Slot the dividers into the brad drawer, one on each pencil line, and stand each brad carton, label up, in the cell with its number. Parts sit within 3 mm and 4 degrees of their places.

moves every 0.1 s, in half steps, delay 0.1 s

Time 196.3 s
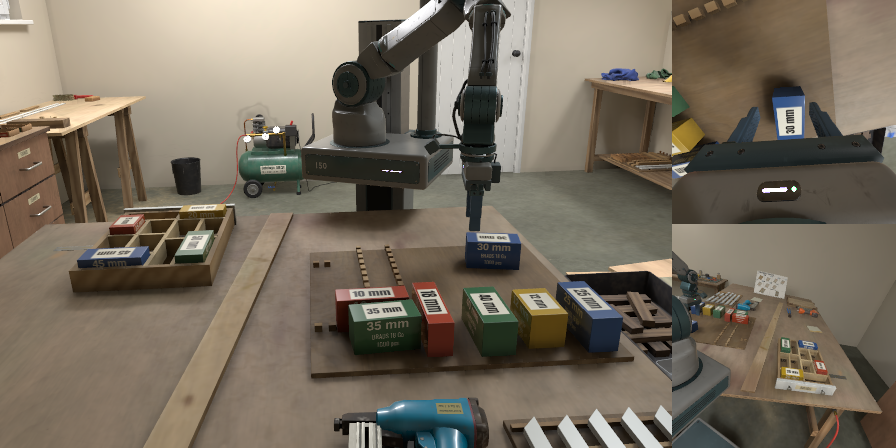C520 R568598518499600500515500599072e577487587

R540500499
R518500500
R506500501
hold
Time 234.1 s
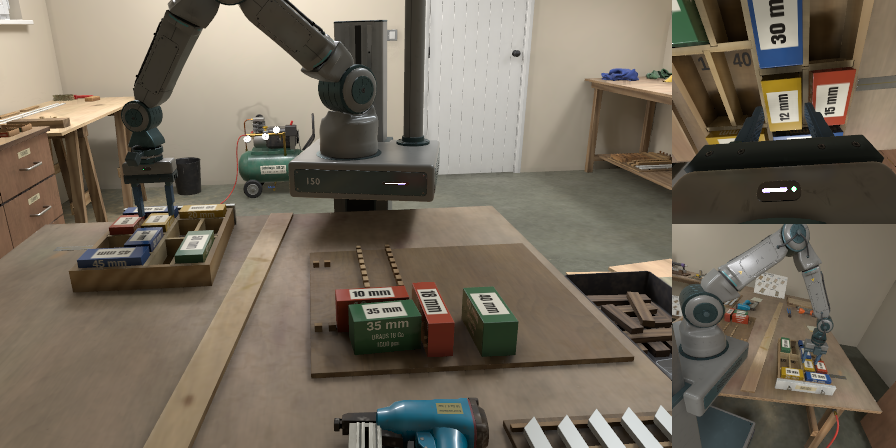C520 R391604564500600500400500495058e446476559

R587482440e566466474
R594492434500500500510e565472471
R597498431e565478471
R596500433
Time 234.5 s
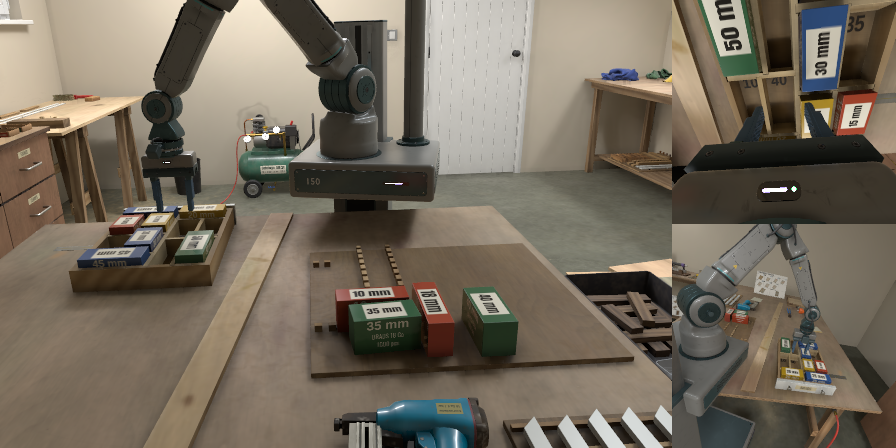C520 R407599552499600500400499495060e459469554

R596500435
R596500435
R596500433
R596500433
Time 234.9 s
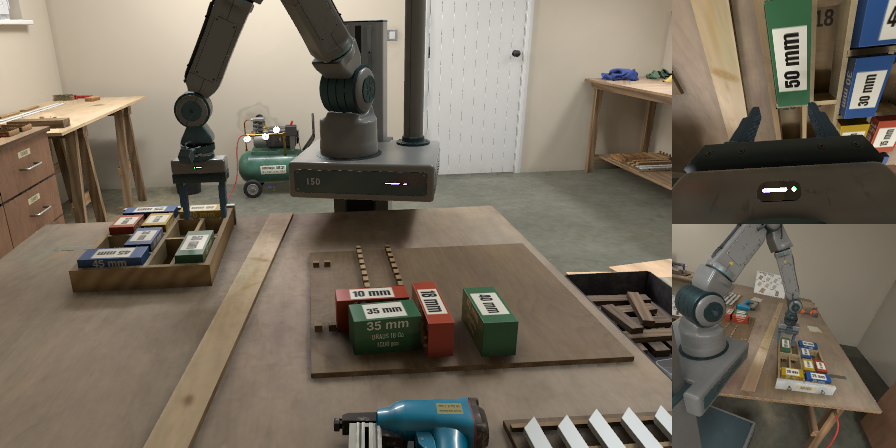C520 R427599538499600500400499495068e473466549

R595500432e571496472
R596500433
R596500433
R596500435
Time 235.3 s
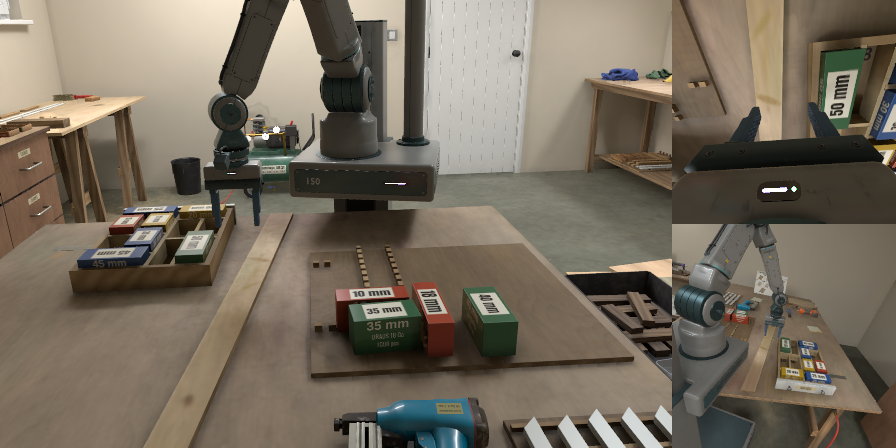C520 R448599524499600500400499495068e488464544

R594500434
R595500432
R595500432
R596500433e577516484
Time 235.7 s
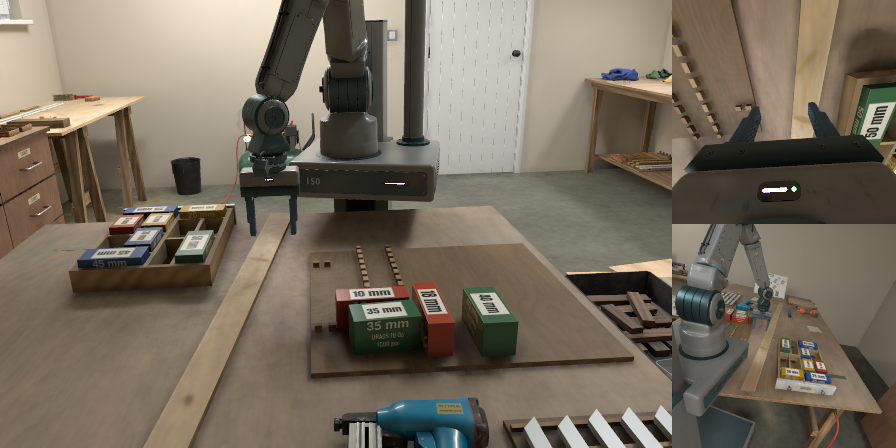C520 R468599510500600500400500495068e502465540

R596500433
R597502431
R595502432
R594500434
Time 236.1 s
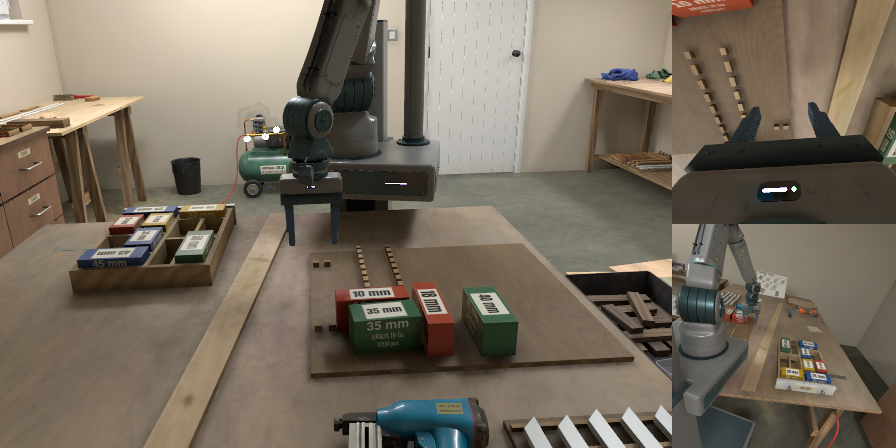C520 R488599496500600500400500495068e518469537

R595500432
R596500433
R596500433e562536490
R594500434
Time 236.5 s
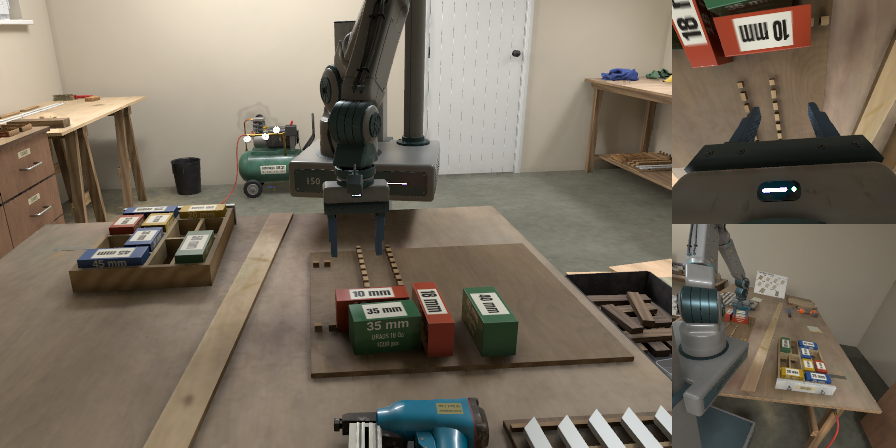C520 R508599481500600500400500495068e530475535

R595500432
R595500432
R595500432
R596502433
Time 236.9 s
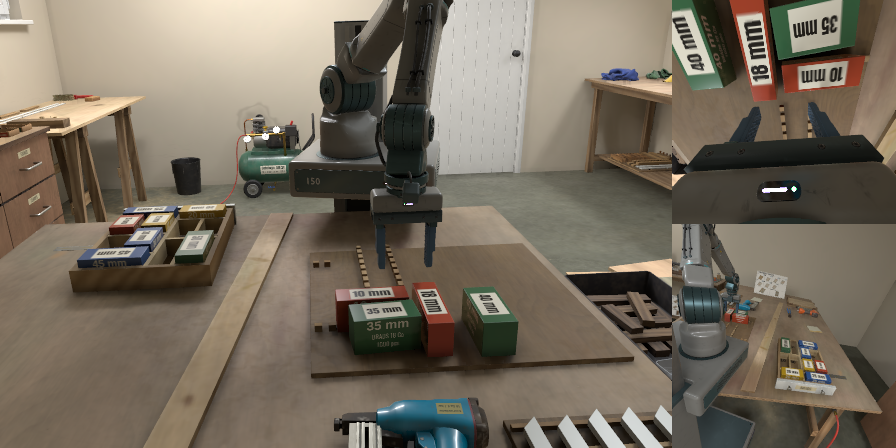C520 R528599467500600500400500495068e542483532

R595502432e542560482
R588500438
R577500446
R557500459
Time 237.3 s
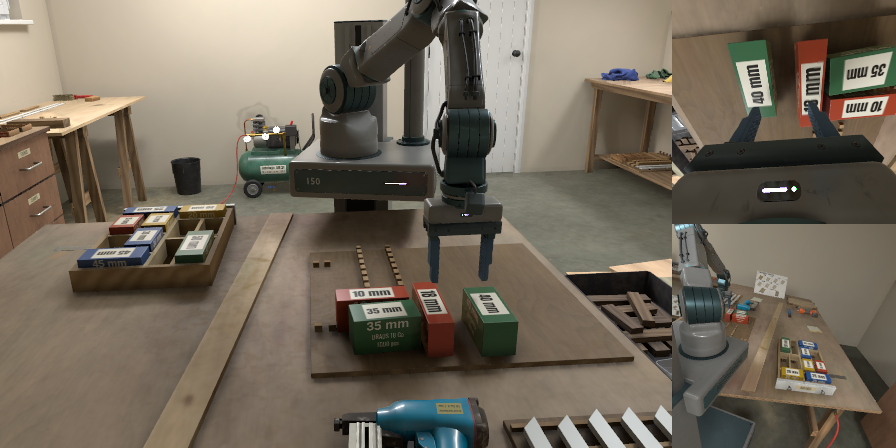C520 R548599454500600500400500495068e550495529

R534500474
R517500488
hold
hold
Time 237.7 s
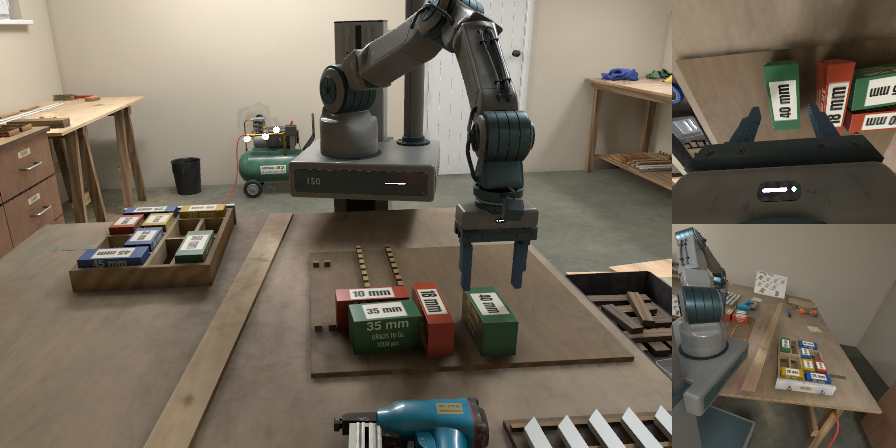C520 R557599447500600500400500495068e552502526

hold
hold
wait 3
R498508499
R497518501
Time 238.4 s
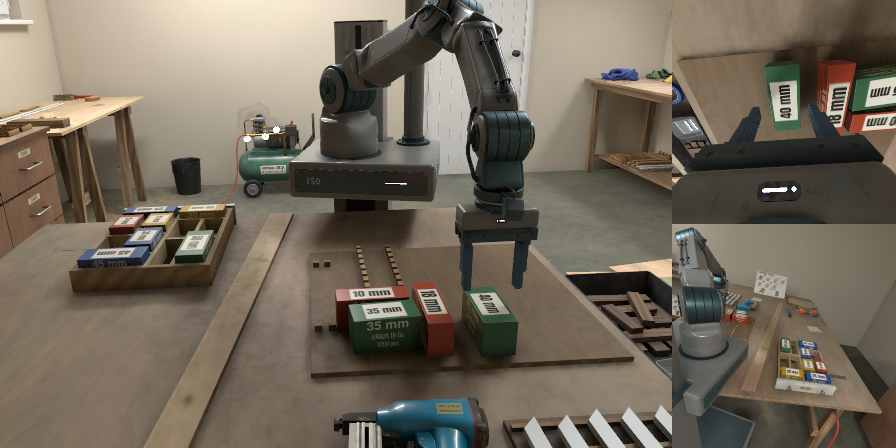C520 R556600447500600500400500495068e552502526

R497534501
R497540501
R498536499
R500526500
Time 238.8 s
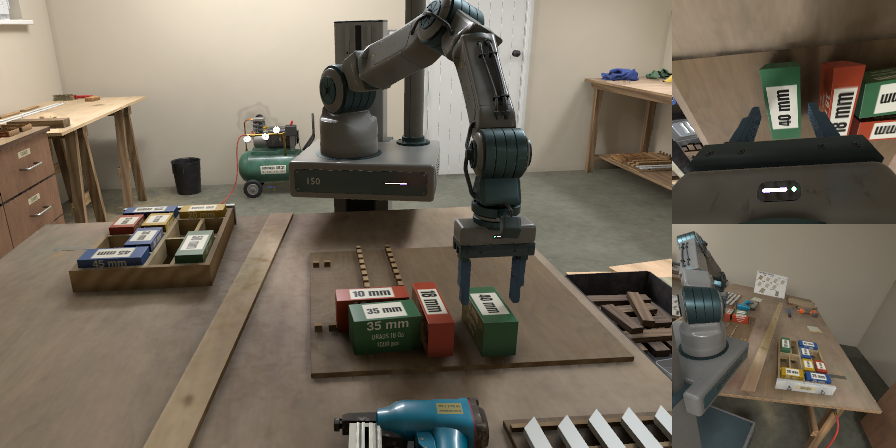C520 R556607447500600500400500495068e552505525

R502516501
R500510500
hold
R500502500
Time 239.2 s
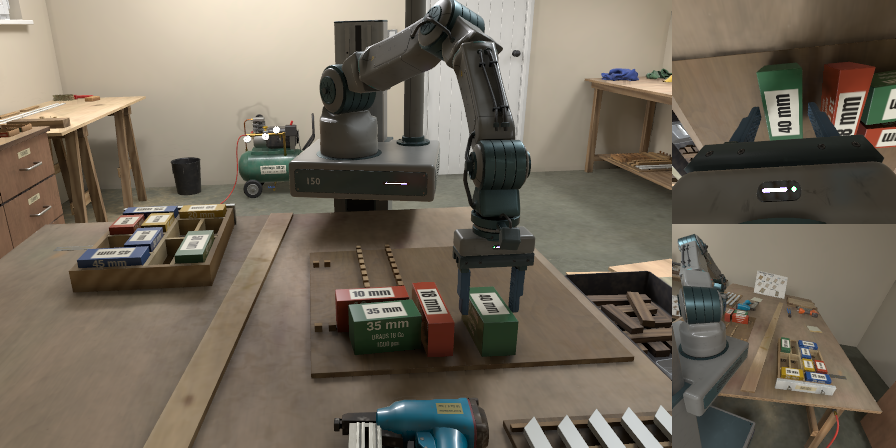C520 R556610447500600500400500495068e552507524

R502500501500500500460
R500500500500500500460
R500500500500500500460
R498500499500500500490
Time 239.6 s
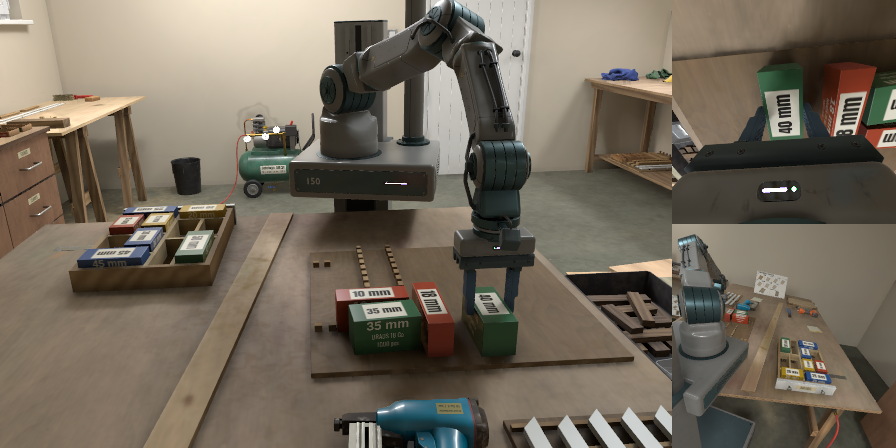C520 R556610447500600500400500495051e552507524

R500496500500500500490
R500484500500500500490
R500466500
R497432501
R493406505e498448523
